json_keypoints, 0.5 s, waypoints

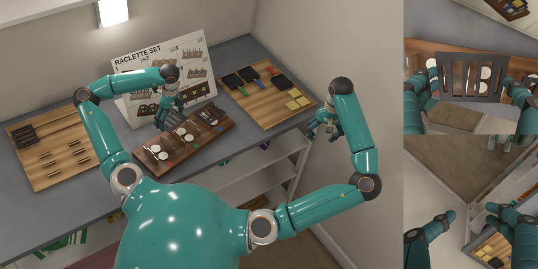R 468 -333 254, 1 0 -100, -14 99 0, 46, tips 0 -32 145, 12 31 146, -12 31 147. L 457 229 127, 0 0 -100, 94 -35 0, 98, tips 0 59 146, 12 -56 147, -12 -56 147. Base. Camera -629 -235 1431, 62 19 -76, 34 -94 4
{"right": {"points": [467.1, -333.4, 374.0, 472.5, -365.8, 253.9, 463.0, -300.2, 254.1], "thumb": [0.0, -32.1, 145.2], "index": [11.5, 31.0, 146.3], "middle": [-11.5, 31.4, 146.7]}, "left": {"points": [456.7, 228.8, 247.1, 512.5, 207.8, 127.4, 401.7, 249.3, 126.9], "thumb": [0.0, 59.0, 146.0], "index": [11.5, -56.4, 146.7], "middle": [-11.5, -56.3, 146.8]}, "base": [0.0, 0.0, 0.000]}

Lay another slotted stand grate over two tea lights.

{"right": {"points": [467.0, -333.6, 373.9, 472.5, -366.0, 253.7, 462.9, -300.1, 254.0], "thumb": [0.0, -31.8, 145.3], "index": [11.5, 31.1, 146.3], "middle": [-11.5, 31.0, 146.6]}, "left": {"points": [471.8, 176.0, 219.7, 519.0, 151.1, 100.5, 427.2, 198.4, 99.0], "thumb": [0.0, 37.5, 146.5], "index": [11.5, -39.9, 147.2], "middle": [-11.5, -39.9, 147.2]}}
